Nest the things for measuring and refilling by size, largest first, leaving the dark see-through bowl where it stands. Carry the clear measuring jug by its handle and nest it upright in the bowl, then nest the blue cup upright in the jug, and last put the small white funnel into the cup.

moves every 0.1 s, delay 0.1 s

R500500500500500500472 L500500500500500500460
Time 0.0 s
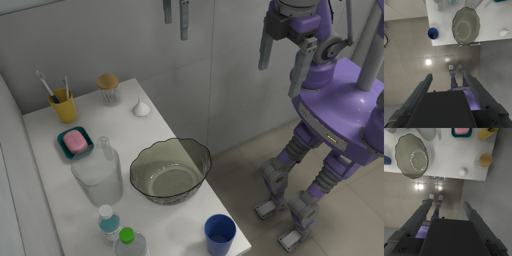C548 R488623443500600500453500588080e576592481 L539605370500600500453500588080e613595401

R498502499499499500500 L499503498500501500460
R495504496498498501500 L498507496500503500460
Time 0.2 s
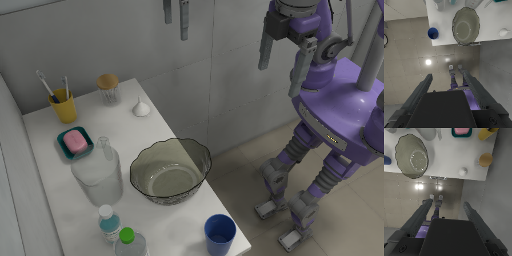C548 R488623443500600500452500588078e576592481 L538605370500600500453500588075e613595401

R490509492496495503500 L495515493499507500465
R484514488494492504500 L493524490499511500500
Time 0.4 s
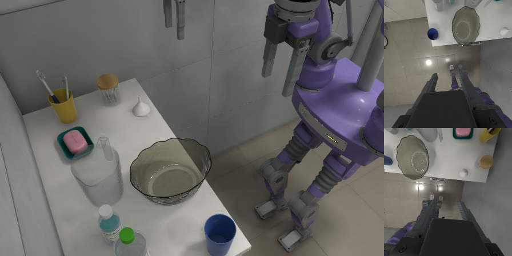C548 R487624442499600498451501587052e576592481 L538607369500600500456500590046e614594402

R479519485492489505500 L491532486499514500500
R475523481490487506500 L488538482499516500500
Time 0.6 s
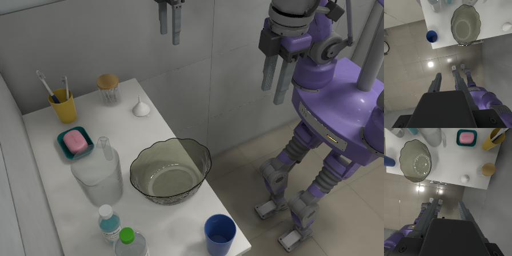C548 R482629438495599491442505581052e576592482 L535616365500600499467501595032e619592403

R473524480489487506500 L487541481498518500500
R473524480489487506500 L487542481498518500500
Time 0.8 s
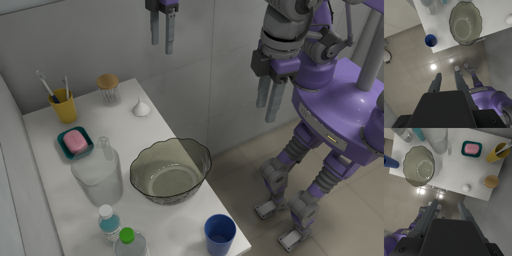C548 R477633435492598484436507576052e575592482 L533622362500600498477502597032e620591404

R473524480489486507500 L487542481499518500500
R473524479489486507500 L487542481499519500500
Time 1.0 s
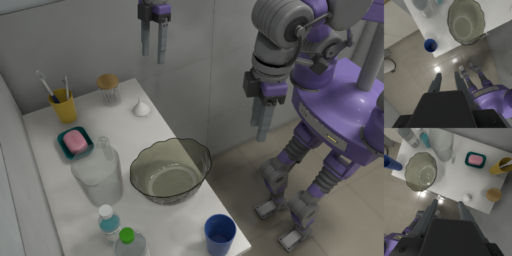C548 R471638431490596475428510569052e573593482 L530632358499600497491503600032e621591403

R474523479489486507500 L487542480498519500500
R474523479488486506500 L487542481498518500500
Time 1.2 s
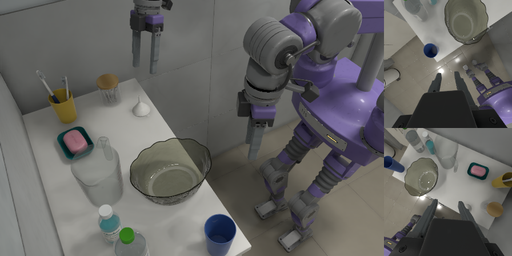C548 R464645425488592464419511557052e569596481 L527644352499600496509504600032e619592402

R474523480488487506500 L488542482498518500500
R474524480489487507500 L488542482498518500500
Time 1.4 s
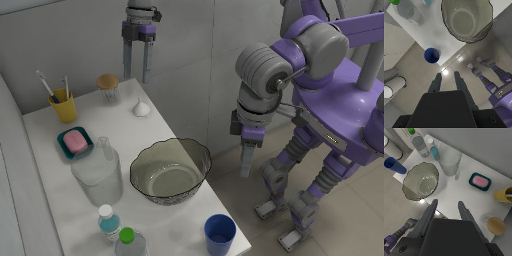C548 R459649421488589457414512550052e567597481 L525651350498600495519505598032e618593401

R475523480489486507500 L489541483499517501500
R475523480489486506500 L490539485499517500500
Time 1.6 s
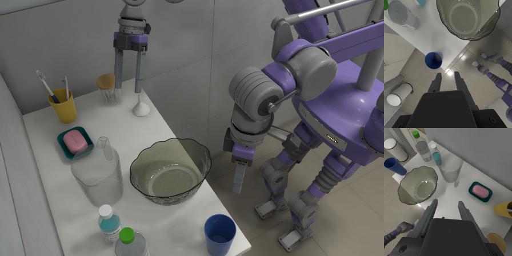C548 R454654417488585448409511540052e562601480 L522660346498600494532506594032e615594399

R476524480489487506500 L492533489499514500500
R477525481489487507500 L495526492499510500500
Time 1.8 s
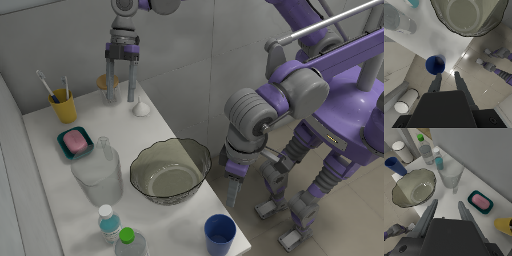C548 R448659413490580441405510529052e556606479 L520668343497600494544507590032e613596397

R481525482489487507500 L497517495499507500500
R485525483490487506500 L499509498499504500500
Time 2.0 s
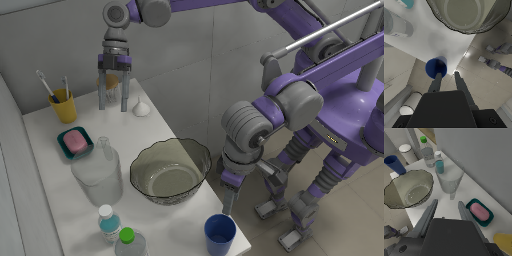C548 R443665409492574433402506518052e550612478 L519673341496600494550507586032e611597396

R489523486491489505500 L499504499
R492518490493492504500
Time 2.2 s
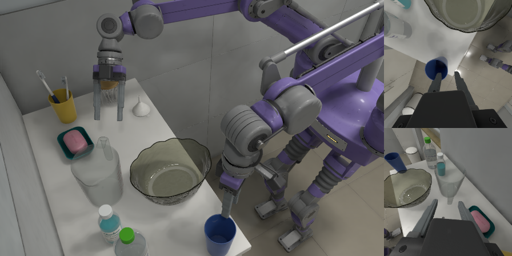C548 R440670405496569428400503508052e544619477 L519675341496600493552508585032e611598396

R496512494496495502500
R498507497498497501500
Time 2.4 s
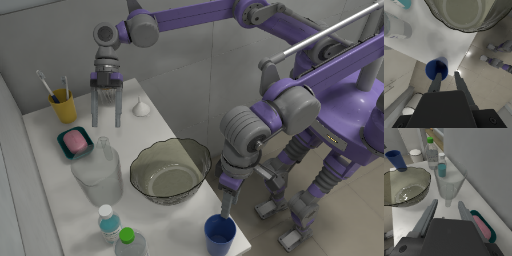C548 R439674403499565424400500502052e540626477 L518675341496600493552508585032e611598396

hold
R500501500
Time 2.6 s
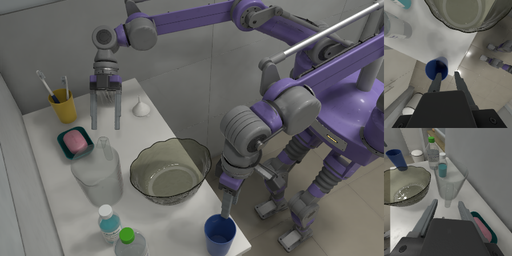C548 R438675403499564424400500501052e539627477 L519675341496600493552508585032e611598396

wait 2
R500500499
R500502497
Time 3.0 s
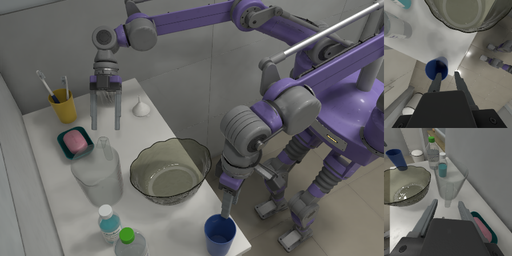C548 R438675403499564424400500501052e539627477 L519675341496600493552508585032e611598396

R500505494
R500509490
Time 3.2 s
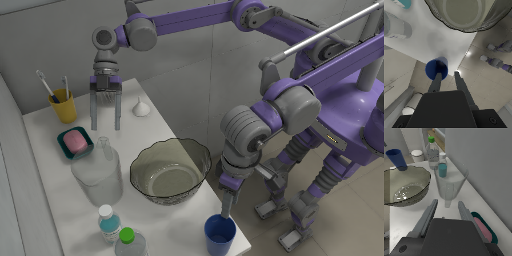C548 R438676402499564424400500501052e539627476 L519675341496600493552508585032e611598396

R500512486
R499515482
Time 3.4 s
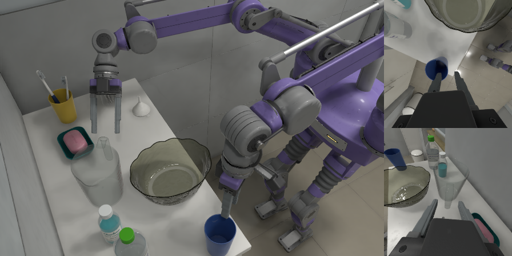C548 R438677400499564424400500501052e539628476 L519675341496600493552508585032e611598396

R499516482500501500500
R500513485
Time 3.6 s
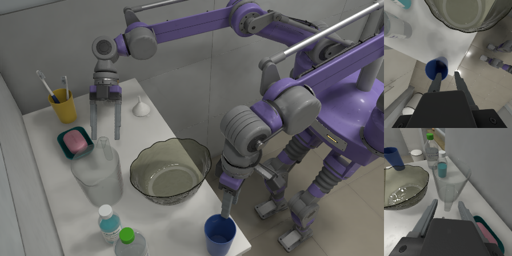C548 R438680396499564424400500501052e538631474 L519675341496600493552508585032e611598396

R500510489500500500460
R500506493500500500460
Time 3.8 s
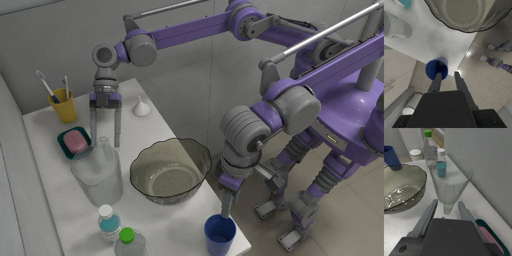C548 R438684393499564424400500502052e538633472 L519675341496600493552508585032e611598396

R500503496500500500460
hold
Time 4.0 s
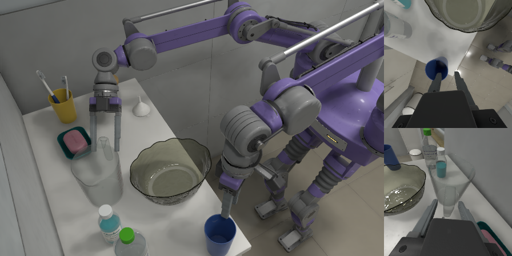C548 R438685391499564424400500502051e537634472 L519675341496600493552508585032e611598396

R500500500500500500464
hold
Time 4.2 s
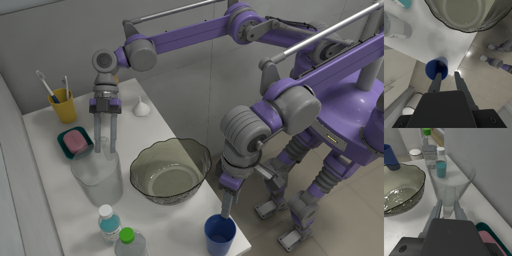C548 R438685391499564424400500502022e537635471 L519675341496600493552508585032e611598396

hold
R500500500
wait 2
R501494500500501500500
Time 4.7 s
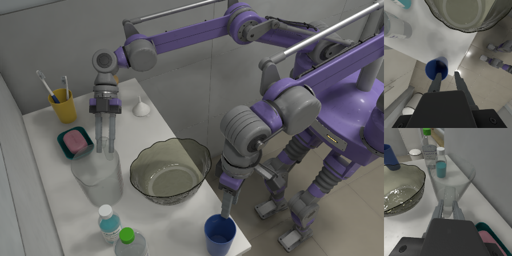C548 R438685391499564424400500502022e537635471 L519675341496600493552508585032e611598396

R502487500500503500500
R505477500499506500500
